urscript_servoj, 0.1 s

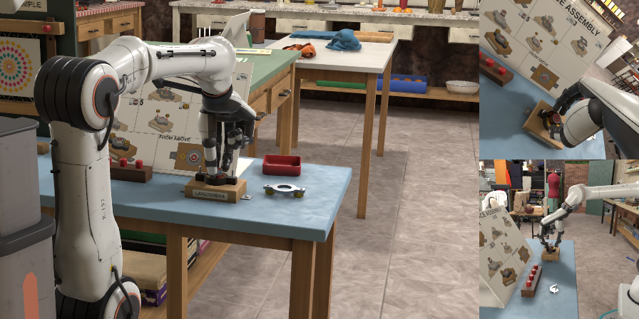R joints -7 -10 106 -7 56 -29, 565 103 869, -1 -1 -100, 96 29 -1, 34, tips 21 38 176, 33 93 178, 9 95 178, -14 57 93, -30 55 84. Torso joints 187. Base. Camera -699 -724 1334, 82 50 -29, 53 -85 3
servoj([-0.1175, -0.1818, 1.8511, -0.1265, 0.9861, -0.4976])
rq_move(191)
set_thumb([0.021, 0.038, 0.176])
set_index([0.033, 0.093, 0.178])
set_middle([0.009, 0.095, 0.178])
set_ring([-0.014, 0.057, 0.093])
set_little([-0.030, 0.055, 0.084])
set_torso([0.187])
set_base([0.000, 0.000, 0.0000])

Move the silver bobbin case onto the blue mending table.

servoj([-0.1165, -0.1813, 1.8520, -0.1250, 0.9852, -0.4987])
rq_move(200)
set_thumb([0.021, 0.042, 0.176])
set_index([0.034, 0.089, 0.178])
set_middle([0.009, 0.090, 0.178])
set_little([-0.029, 0.055, 0.085])
